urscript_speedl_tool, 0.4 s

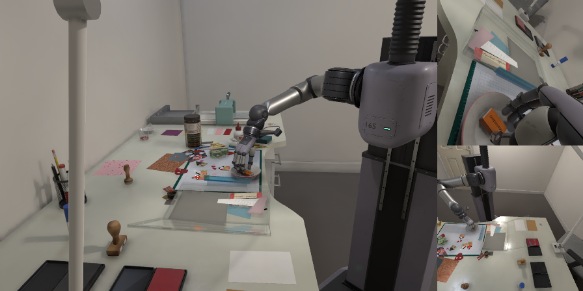R 82 451 1008, 1 100 1, -66 1 -75, 24, tips 12 20 104, 18 57 105, 3 56 104, -11 55 103. Camera 487, -1 34 94, 100 4 0

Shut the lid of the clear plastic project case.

speedl(in_tool([0.024, 0.083, -0.112, 0.17, -0.10, -0.31]), a=5)
rq_move(131)
set_thumb([0.000, -0.016, 0.000])
set_index([0.000, 0.014, 0.000])
set_middle([0.000, 0.017, 0.002])
set_ring([0.000, 0.023, -0.002])
